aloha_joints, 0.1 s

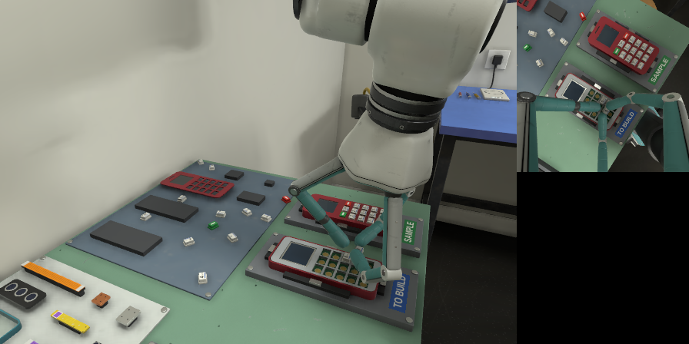R joints 92 0 -95 116 -105 99 89, 312 102 823, 22 -10 -97, -88 -46 -15, 12, tips 0 -11 167, 12 6 168, -11 6 168. Torso joints 277. Base. Camera 116 402 1105, 70 -57 -43, -63 -78 -1
[1.598, 0.002, -1.652, 2.031, -1.830, 1.721, 1.559, 0.07, 0.000, -0.011, 0.167, 0.012, 0.006, 0.168, -0.011, 0.006, 0.168, 0.277, 0.000, 0.000, 0.000]

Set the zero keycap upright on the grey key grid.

[1.594, -0.031, -1.671, 2.039, -1.828, 1.724, 1.630, 0.05, 0.000, -0.011, 0.167, 0.010, 0.006, 0.167, -0.009, 0.006, 0.167, 0.276, 0.000, 0.000, 0.000]
